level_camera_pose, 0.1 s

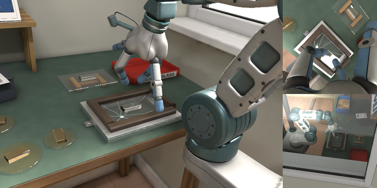R 3 292 627, -23 95 21, 84 8 54, 29, tips 0 -24 157, 124 0 138, 0 24 158, -124 0 138. Camera 1203, 4 47 88, 100 -8 0
R501573407477595521584508554029t500500500i500500500m500500500r500500500

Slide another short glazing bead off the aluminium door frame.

R490575400473595516582514555030i499500501r501500501
